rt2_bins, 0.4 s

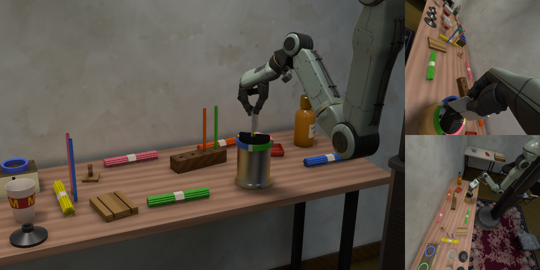R 529 -32 271, 18 -19 -97, 83 56 4, 0, tips 19 49 149, 32 65 151, 8 66 150, -13 45 71. Camera -665 1116 814, 73 -58 -36, -62 -79 0

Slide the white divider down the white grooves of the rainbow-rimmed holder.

0 127 128 107 129 127 127 255 128 128 128 128 128 128 128 128 128 128 128 128
